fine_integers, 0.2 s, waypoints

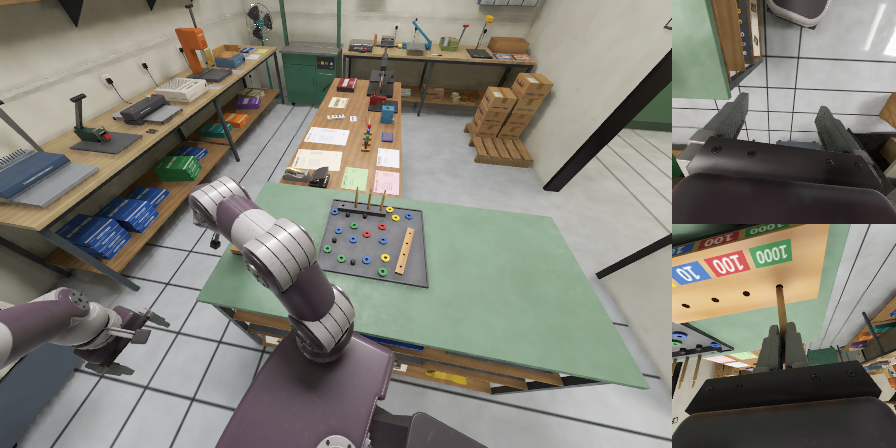R 529 -425 135, 13 -53 -84, 97 24 0, 11. L 435 13 212, 0 0 -100, -11 99 0, 94. Base. Head -65 50. Camera -24 -71 803, 27 -58 -77, -90 -43 0
52889,-42470,13455,16293,20810,-4929,1059,43494,1262,21220,1788,-31347,46,9400,0,0,0,-11306,8734

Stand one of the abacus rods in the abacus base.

52887,-42370,12762,16287,20808,-4924,0,43483,1288,21224,1788,-31347,46,9400,1,-12,5,-11297,8734
